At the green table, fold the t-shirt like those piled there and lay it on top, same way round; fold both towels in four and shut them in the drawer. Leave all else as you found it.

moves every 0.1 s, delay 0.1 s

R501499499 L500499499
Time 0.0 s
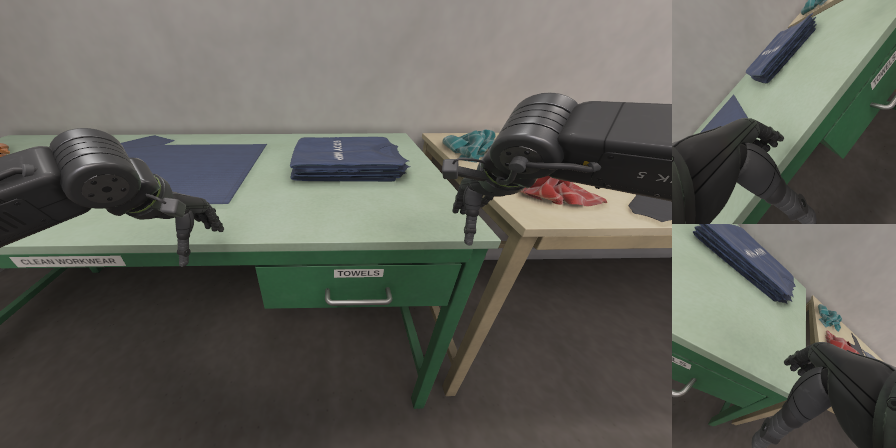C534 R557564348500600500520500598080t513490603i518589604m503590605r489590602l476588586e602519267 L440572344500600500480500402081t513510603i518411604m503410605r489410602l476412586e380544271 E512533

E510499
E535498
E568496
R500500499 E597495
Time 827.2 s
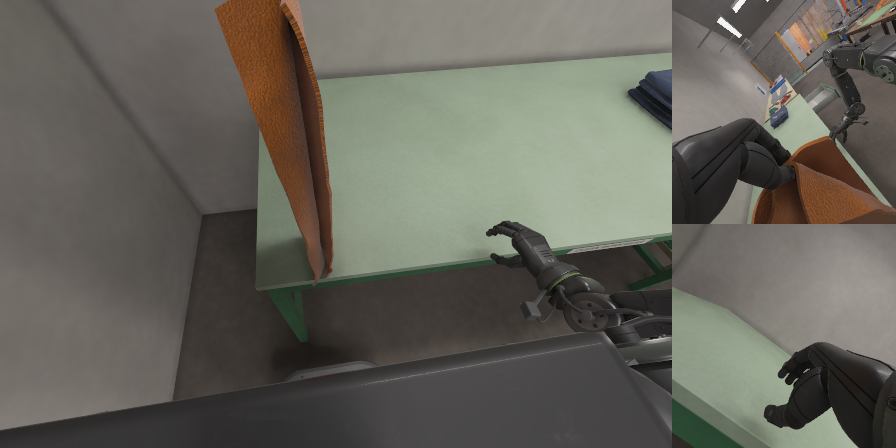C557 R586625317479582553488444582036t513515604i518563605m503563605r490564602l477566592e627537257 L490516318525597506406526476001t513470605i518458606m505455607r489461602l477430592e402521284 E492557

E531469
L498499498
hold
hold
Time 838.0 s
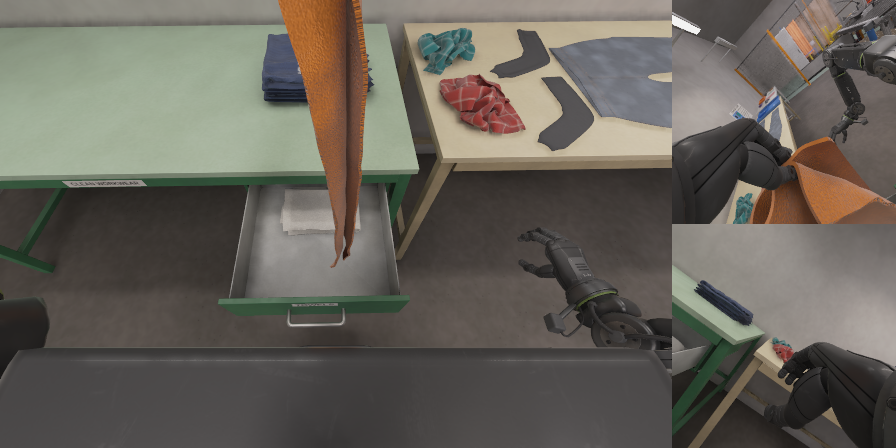C560 R596624306486582555500444583036t513515604i518563605m503563605r490564602l477566592e629536240 L502515320525597502404526490001t513470605i518458606m505455607r489461602l477430592e410520299 E500560

hold
hold
hold
hold
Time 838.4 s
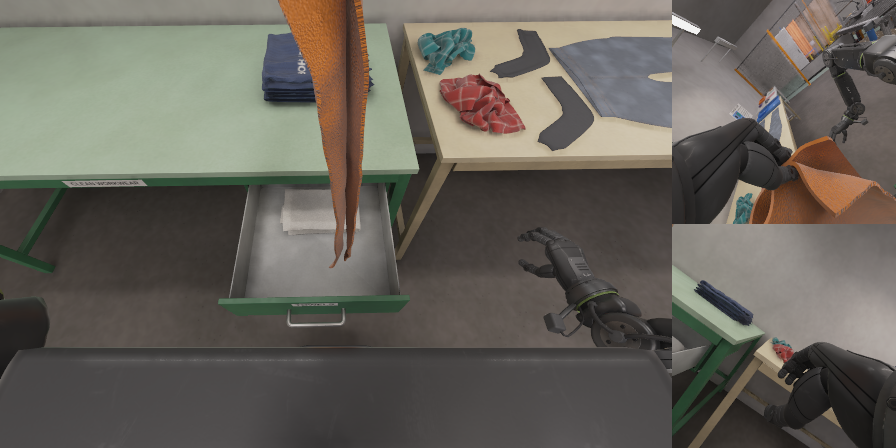C560 R596624306486582555500444583036t513515604i518563605m503563605r490564602l477566592e629536240 L502515320525597502404526490001t513470605i518458606m505455607r489461602l477430592e410520299 E500560

hold
hold
hold
hold
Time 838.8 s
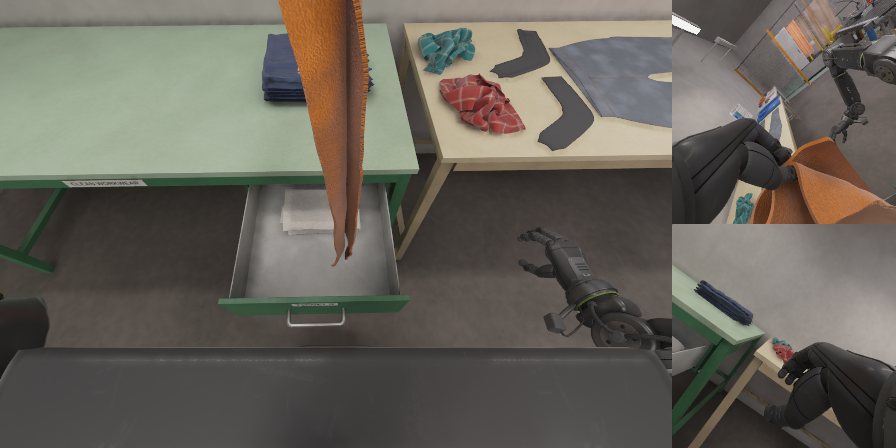C560 R596624306486582555500444583036t513515604i518563605m503563605r490564602l477566592e629536240 L502515320525597502404526490001t513470605i518458606m505455607r489461602l477430592e410520299 E500560

hold
hold
hold
hold
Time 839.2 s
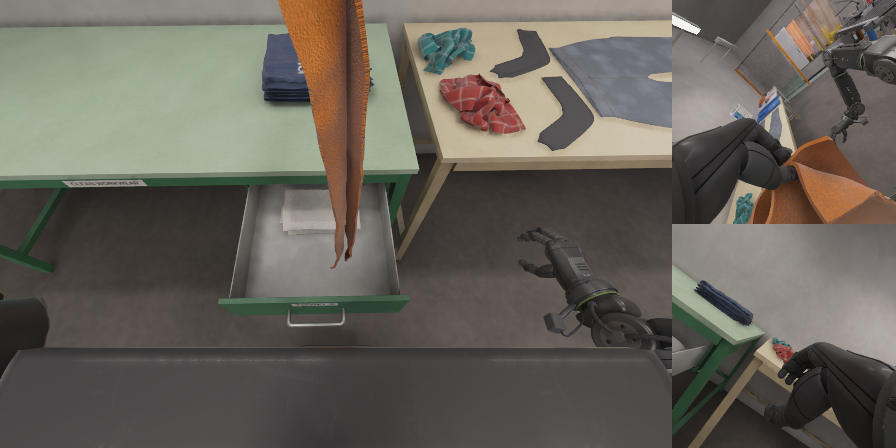C560 R596624306486582555500444583036t513515604i518563605m503563605r490564602l477566592e629536240 L502515320525597502404526490001t513470605i518458606m505455607r489461602l477430592e410520299 E500560

hold
hold
hold
hold
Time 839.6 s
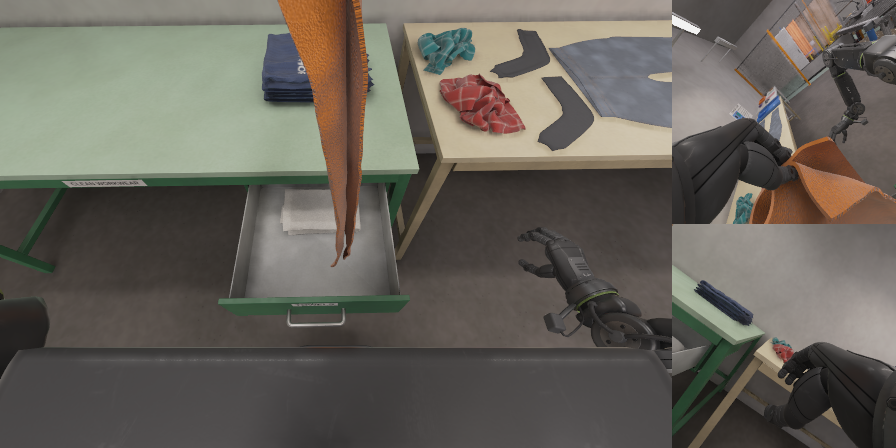C560 R596624306486582555500444583036t513515604i518563605m503563605r490564602l477566592e629536240 L502515320525597502404526490001t513470605i518458606m505455607r489461602l477430592e410520299 E500560

hold
hold
hold
hold
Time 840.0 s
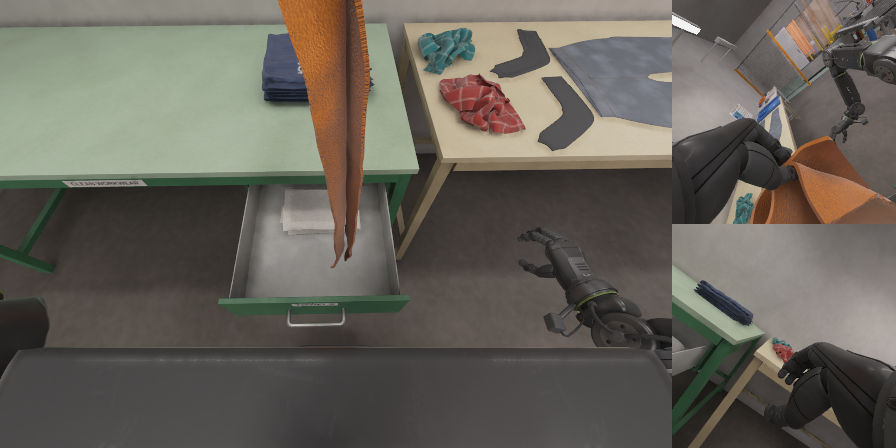C560 R596624306486582555500444583036t513515604i518563605m503563605r490564602l477566592e629536240 L502515320525597502404526490001t513470605i518458606m505455607r489461602l477430592e410520299 E500560

L512500500500499501500
L524501501500498502500
L535502502500497503500
L539503502500497503500
L539504502500496503500i497523488
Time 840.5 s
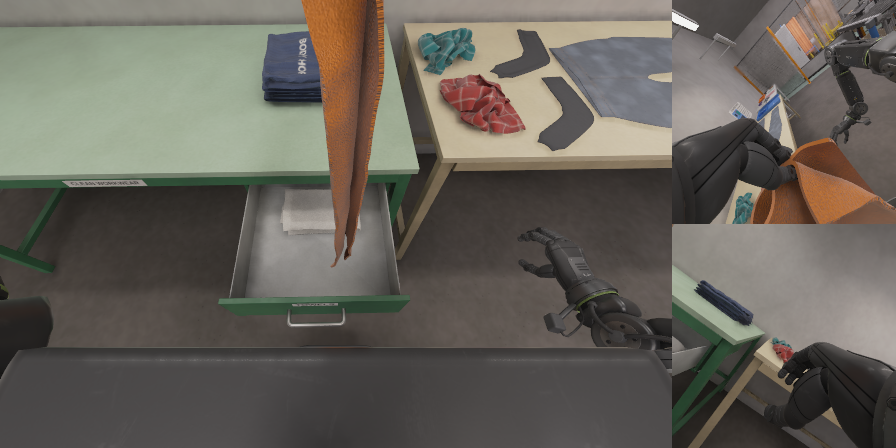C560 R597624306486582555500444583036t513515604i518563605m503563605r490564602l477566592e629536240 L508516321524597503404524488001t513470605i518458606m505455607r489461602l477430592e415518300 E500560

L538504502e531487506
L536504502500496502500
L535505501500496502500
L534505501500496503500
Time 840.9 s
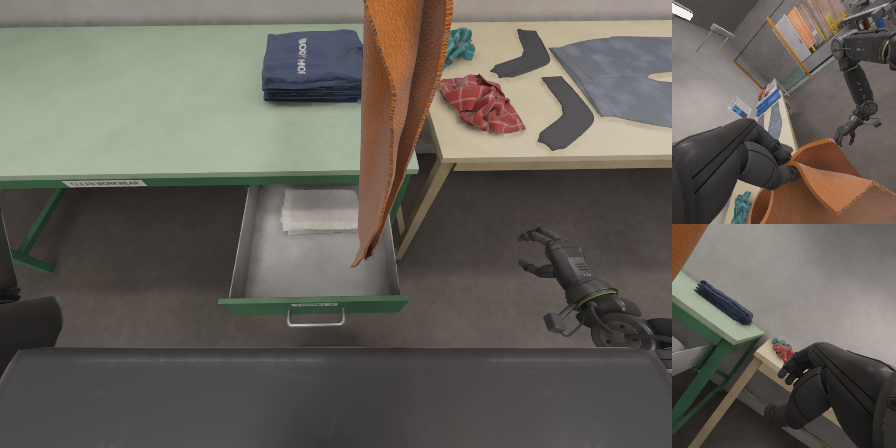C560 R596624306486582555500444583036t513515604i518563605m503563605r490564602l477566592e629535240 L520517322520598503403521485001t513470605i518458605m505455607r489461602l477430592e425514303 E500560

L533505500500497503500
L533505500500497503500
L532505499500497502500
L532506499500497502500
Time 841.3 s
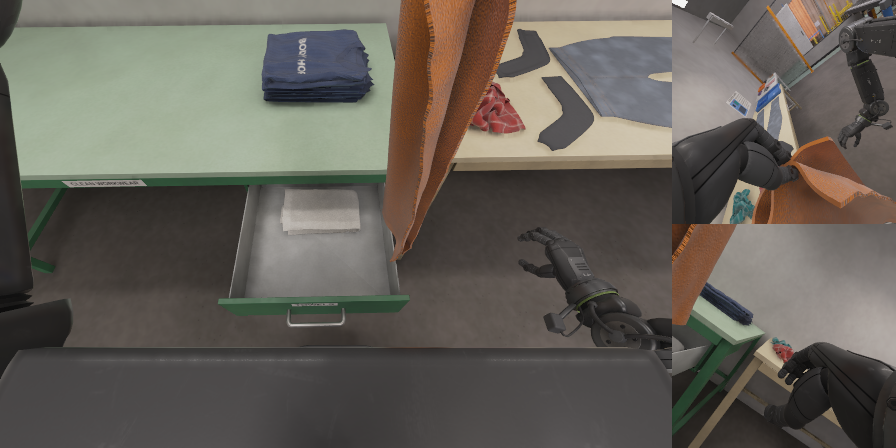C560 R596624306486582555500444583036t513515604i518563605m503563605r490564602l477566592e629535240 L531519323517599503403517481001t513470605i518459605m505455607r489461602l477430592e435511304 E500560

L532506499500498502500
L532507499500498502500e532493498
L532507500500498502500
L531507499500498502500
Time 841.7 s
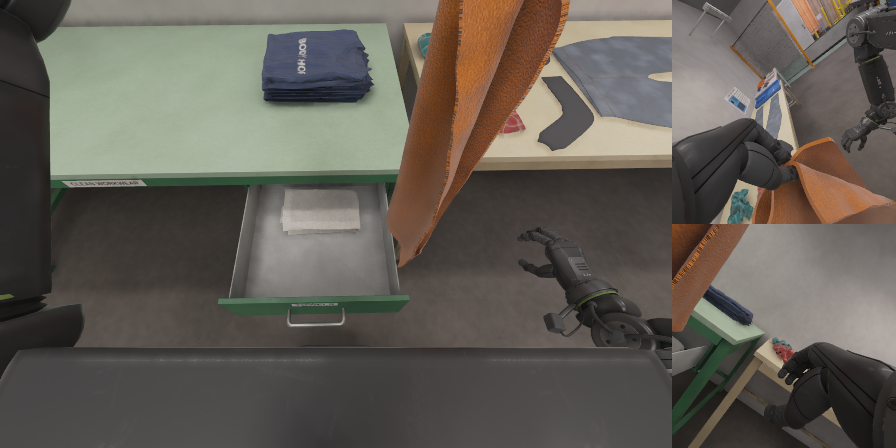C560 R596624306486582555500444583036t513515604i518563605m503563605r490564602l477566592e629535240 L541521323514599503403514478001t513470605i518459605m505455607r489461602l477430592e445510304 E500560

L529508499500498502500
L526509499500497502500e528495495
L523510499500497502500e525492492
L519511499500497503500e521491491
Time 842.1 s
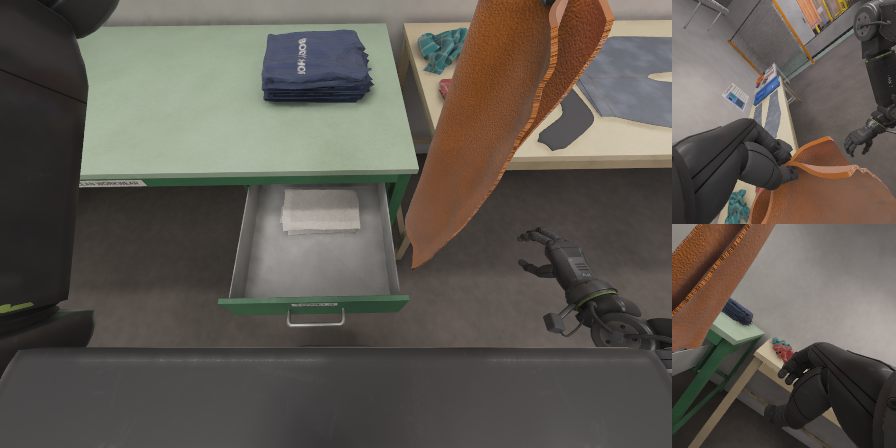C560 R596624306486582555500444583036t513515604i518563605m503563605r490564602l477566592e629536240 L551524323511599503404512476001t513470605i518459605m505455607r489461602l477430592e454508303 E500560

L515511499e517493492
L511514499500499502500e513495494
L508517499500501502500e510499497
L505521499
